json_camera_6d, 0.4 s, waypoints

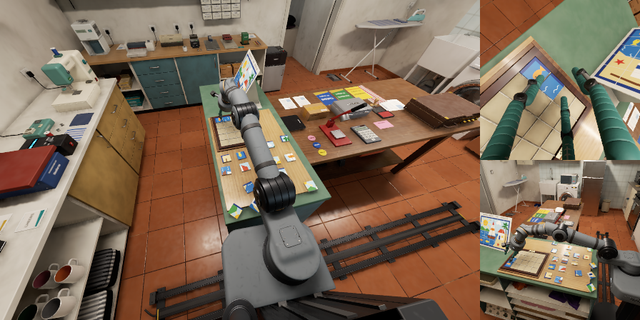R -90 -299 1031, -13 10 99, -21 -98 7, 70. Base. Head -10 52. Camera 696, 0 -61 -79
{"arm": {"position": [-0.090, -0.299, 1.031], "rotation": [-0.970, 0.197, -0.144, -0.208, -0.975, 0.072], "gripper": 0.070}, "base": [0.000, 0.000, 0.000], "head": [-0.176, 0.912]}

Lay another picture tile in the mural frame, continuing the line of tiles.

{"arm": {"position": [-0.082, -0.255, 0.979], "rotation": [-0.828, 0.541, -0.147, -0.552, -0.833, 0.043], "gripper": 0.070}, "base": [0.000, 0.000, 0.000], "head": [-0.178, 0.912]}
